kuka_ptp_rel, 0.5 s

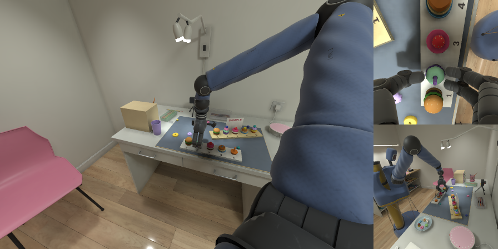R joints -21 127 10 128 -56 18 19, 552 -479 42, 0 0 -100, -57 82 0, 39, tips 0 -34 159, 15 28 161, -15 28 161. Torso joints 445. Base. Head -37 31. Camera 125 -61 534, 68 -52 -52, -60 -80 0

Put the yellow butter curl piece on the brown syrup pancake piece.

PTP_REL {A1 1.95, A2 0.92, A3 0.43, A4 -0.90, A5 -1.07, A6 2.78, A7 -0.51}
GRIP(31.8)
SET_thumb({thumb_x 0.0, thumb_y 5.1, thumb_z -1.0})
SET_index({index_x 0.0, index_y -2.2, index_z -0.9})
SET_middle({middle_x 0.0, middle_y -2.6, middle_z -0.9})
